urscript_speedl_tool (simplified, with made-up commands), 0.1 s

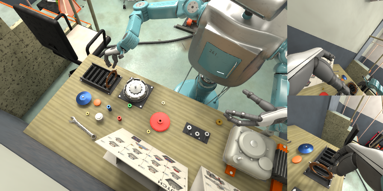R -194 796 592, -14 95 -29, -87 2 48, 12, tips 15 33 125, 24 60 125, 6 60 126. L 313 513 227, -70 26 67, 70 7 71, 96, tips 15 12 123, 21 -106 124, 4 -106 125. Base. Camera 977, -1 90 44, 100 1 0

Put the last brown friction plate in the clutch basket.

right: speedl(in_tool([0.004, 0.009, 0.000, 0.00, 0.00, -0.06]), a=5)
right: rq_move(224)
right: set_thumb([0.000, 0.000, 0.000])
right: set_index([0.000, 0.000, 0.000])
right: set_middle([0.000, 0.000, 0.000])
left: speedl(in_tool([0.000, 0.000, 0.000, 0.00, 0.00, 0.00]), a=5)
left: rq_move(0)
left: set_thumb([0.000, 0.000, 0.000])
left: set_index([0.000, 0.000, 0.000])
left: set_middle([0.000, 0.000, 0.000])
set_base([0.000, 0.000, 0.00])
